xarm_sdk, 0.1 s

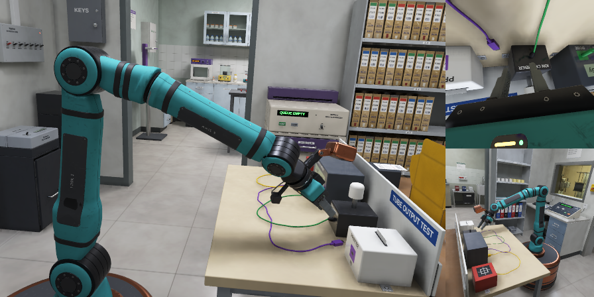R 768 26 87, 65 26 -71, -37 93 0, 38. Camera 512 -887 484, -5 97 -26, 100 6 5
arm.set_servo_cartesian([767.6, 26.1, 86.9, 179.7, 44.8, -158.7])
arm.set_gripper_position(291)

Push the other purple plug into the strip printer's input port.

arm.set_servo_cartesian([771.7, -21.1, 70.5, 180.2, 44.9, -155.8])
